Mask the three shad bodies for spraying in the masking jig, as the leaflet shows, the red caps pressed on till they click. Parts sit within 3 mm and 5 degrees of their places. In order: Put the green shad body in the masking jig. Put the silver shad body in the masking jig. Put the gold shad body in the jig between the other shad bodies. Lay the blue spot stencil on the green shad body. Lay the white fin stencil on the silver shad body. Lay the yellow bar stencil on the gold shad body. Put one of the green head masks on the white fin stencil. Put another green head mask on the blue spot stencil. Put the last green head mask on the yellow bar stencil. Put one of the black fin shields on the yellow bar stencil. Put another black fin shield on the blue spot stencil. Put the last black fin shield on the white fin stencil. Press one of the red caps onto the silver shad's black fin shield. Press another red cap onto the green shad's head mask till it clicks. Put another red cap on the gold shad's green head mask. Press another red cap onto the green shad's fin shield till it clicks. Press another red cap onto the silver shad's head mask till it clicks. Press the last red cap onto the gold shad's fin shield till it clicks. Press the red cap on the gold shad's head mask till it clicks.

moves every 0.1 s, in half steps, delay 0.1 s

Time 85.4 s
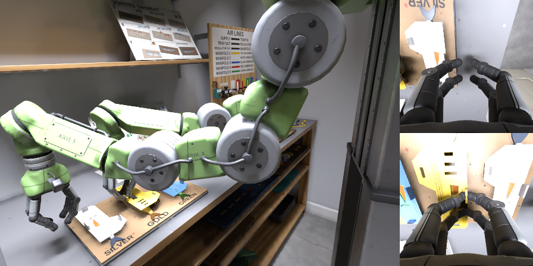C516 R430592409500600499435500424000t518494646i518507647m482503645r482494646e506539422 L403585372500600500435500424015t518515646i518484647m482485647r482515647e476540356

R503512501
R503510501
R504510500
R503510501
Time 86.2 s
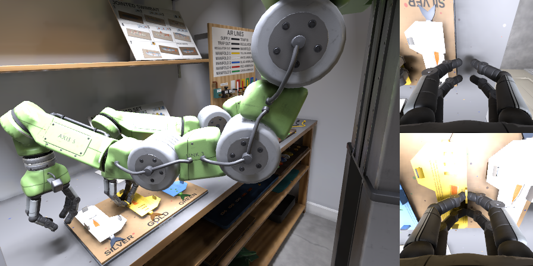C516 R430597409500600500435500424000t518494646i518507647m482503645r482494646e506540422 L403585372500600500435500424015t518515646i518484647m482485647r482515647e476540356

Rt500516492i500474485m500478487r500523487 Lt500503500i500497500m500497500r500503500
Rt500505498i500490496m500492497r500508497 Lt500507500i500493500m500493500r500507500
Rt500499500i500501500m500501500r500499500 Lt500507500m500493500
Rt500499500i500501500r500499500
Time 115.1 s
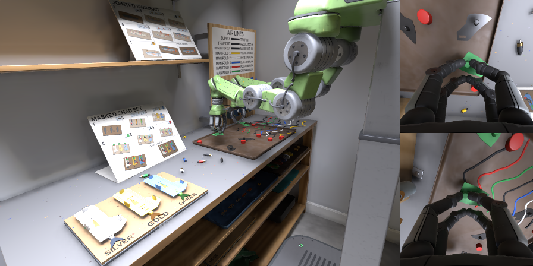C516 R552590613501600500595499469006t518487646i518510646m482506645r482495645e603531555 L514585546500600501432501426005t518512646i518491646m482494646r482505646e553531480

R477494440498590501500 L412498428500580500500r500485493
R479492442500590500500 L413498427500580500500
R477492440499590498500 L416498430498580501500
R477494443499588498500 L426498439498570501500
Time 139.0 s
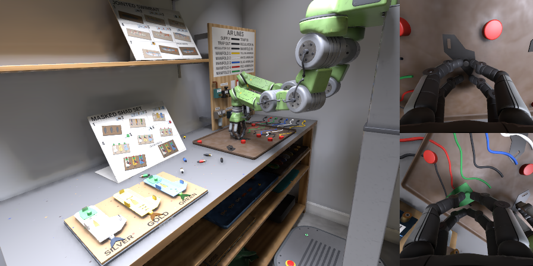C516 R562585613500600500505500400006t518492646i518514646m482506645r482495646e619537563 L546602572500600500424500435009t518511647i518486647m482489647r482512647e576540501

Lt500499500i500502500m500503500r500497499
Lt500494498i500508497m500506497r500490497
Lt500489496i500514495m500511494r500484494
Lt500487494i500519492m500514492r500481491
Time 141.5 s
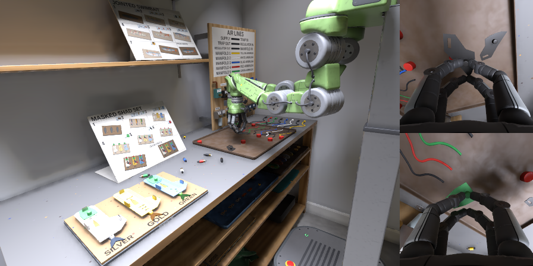C516 R541585592500600500498500400006t518492646i518514646m482506645r482495646e607536555 L541585548500600500410499455007t518510647i518487647m482495646r482507646e578539482

B501531513
B500538516
B500544518
B500549520
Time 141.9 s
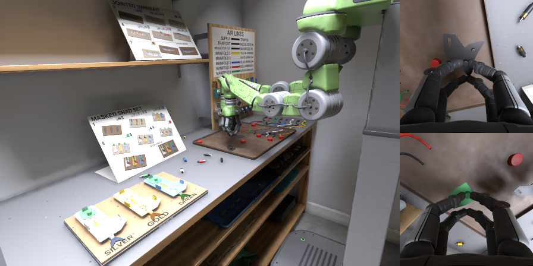C516 R528585579500600500502500400006t518492646i518514646m482506645r482495646e596536544 L530585535500600500412500452007t518510647i518487647m482495645r482507646e569539470

B500554523
R500498497 B500559525
B501563526
B500566527
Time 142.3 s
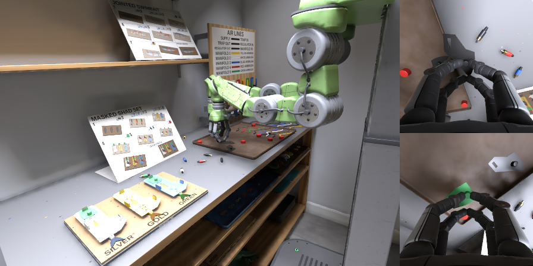C516 R508585555500600500508500400006t518492646i518514646m482506645r482495646e577536524 L512585511500600500415500447007t518510647i518487647m482495645r482507646e556539449

B500569528
B500571529
B500571530
B499571530
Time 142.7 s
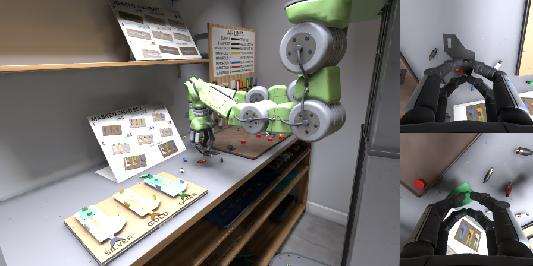C516 R483585522500600500516500401006t518492646i518514646m482506645r482495646e555536497 L492585479500600500420500440007t518510647i518487647m482495645r482507646e540539420

B500571530
B500570529
B500568528
B500564526
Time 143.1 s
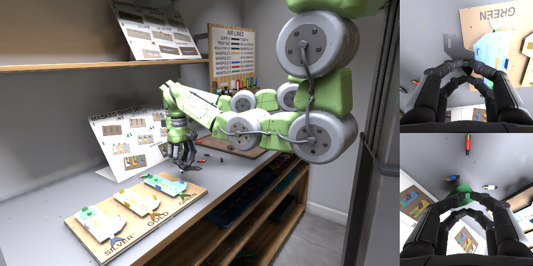C516 R461585485500600500525500403006t518492646i518514646m482506645r482495646e535536467 L473585443500600500425500433007t518510647i518487647m482495645r482507646e526539389

B500561525
B500557524
B500553522
B501547519
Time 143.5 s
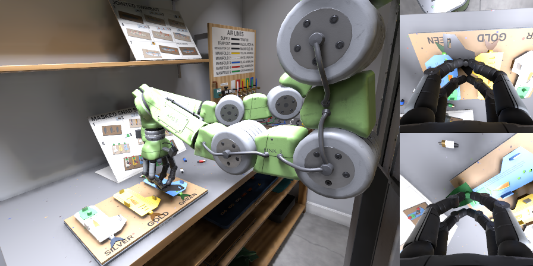C516 R444585452500600500532500405006t518492646i518514646m482506645r482495646e520536439 L459585410500600500431500428007t518510647i518487647m482495645r482507646e517539361

B501541517
B500534515
B500528512
B500521508
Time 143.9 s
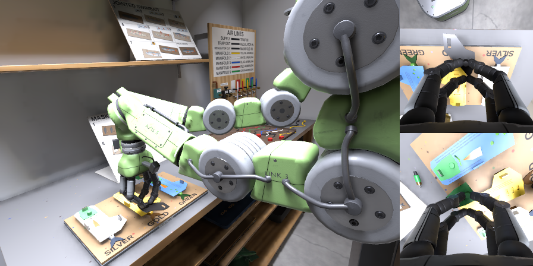C516 R434585428501600500536500407006t518492646i518514646m482506645r482495646e510536419 L451585387500600500434500425007t518510647i518487647m482495645r482507646e511539341

B501514505
hold
hold
hold
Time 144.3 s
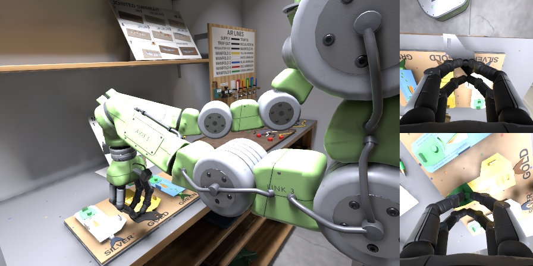C516 R431585420500600501538500408006t518492646i518514646m482506645r482495646e507536412 L449585379500600500436500423007t518510647i518487647m482495645r482507646e509539334

hold
hold
hold
hold
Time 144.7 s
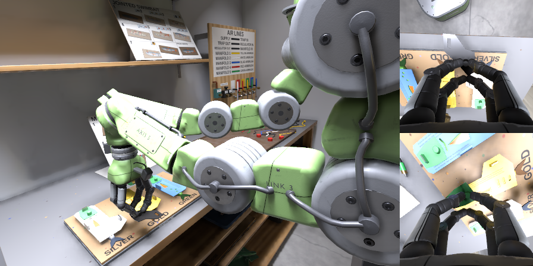C516 R431585421500600500538500407006t518492646i518514646m482506645r482495646e507536413 L449585380500600500436500424007t518510647i518487647m482495645r482507646e509539334

hold
hold
R477506494500504500500
R455514489500506500500
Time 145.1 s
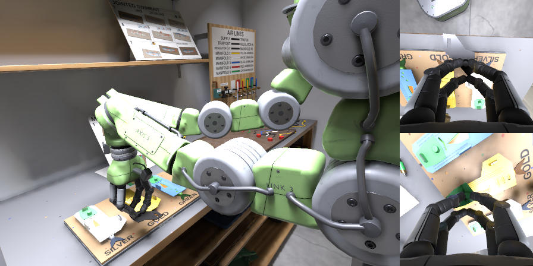C516 R431585420500600500538500407006t518492646i518514646m482506645r482495646e507536413 L449585380500600500436500424007t518510647i518487647m482495645r482507646e509539334

R459524490500506500500
R481532493
R497524497
hold
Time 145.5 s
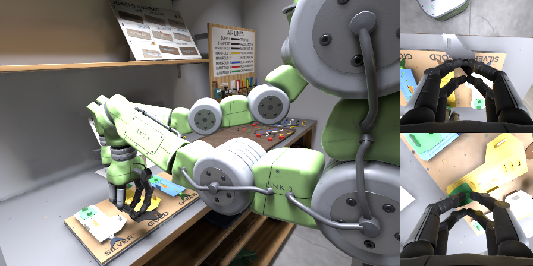C516 R424590419502600500535499406006t518492646i518514646m482506645r482495646e500533412 L449585380500600500436500424007t518510647i518487647m482495645r482507646e509539334

hold
R504498499501500502500
hold
hold
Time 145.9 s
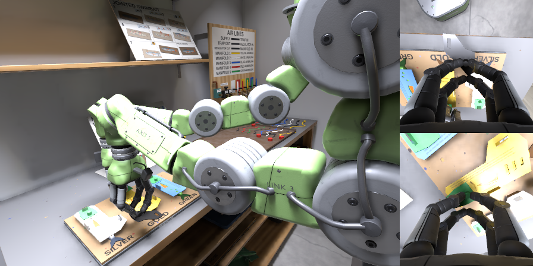C516 R424591419500600500534500406006t518492646i518514646m482506645r482495646e500534412 L449585380500600500436500424007t518510647i518487647m482495645r482507646e509539334

R502488499
R503480501
R503490501
R504512499
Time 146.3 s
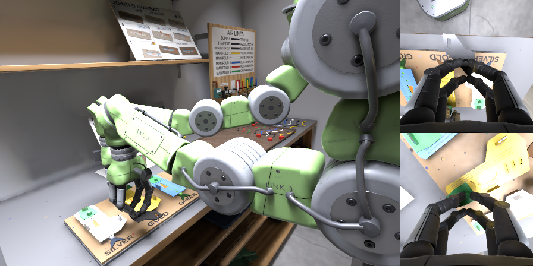C516 R424589419500600500535500406006t518492646i518514646m482506645r482495646e501534412 L449585380500600500436500424007t518510647i518487647m482495645r482507646e509539334

R502520499
R502516499
R502512499
R504512499
